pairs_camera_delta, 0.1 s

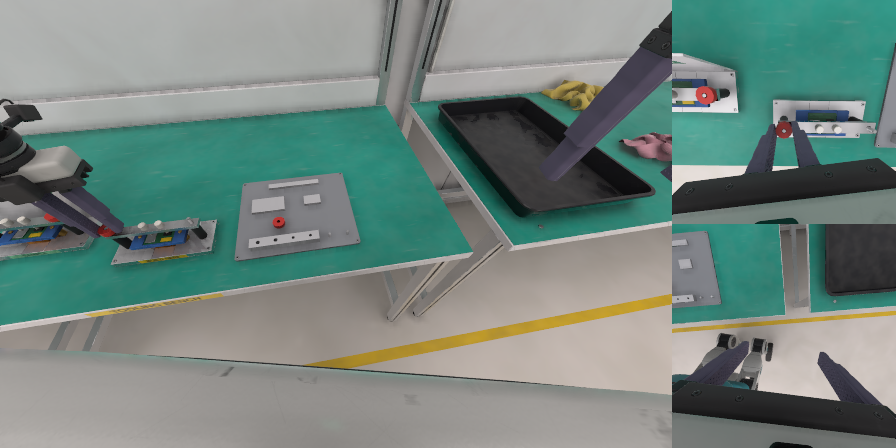R 317 -62 251, 0 59 81, 100 5 -4, 128. L -471 8 457, 0 59 81, 95 -26 19, 28. Base. Camera 451, 0 -59 -81

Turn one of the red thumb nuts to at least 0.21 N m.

R: position x=+0 y=+0 z=+0 | L: position x=+1 y=+1 z=+1 rotation rx=+0.0 ry=+14.2 rz=+19.4 grip=+15 | base forward=+0 left=+0 turn_left=+0.0
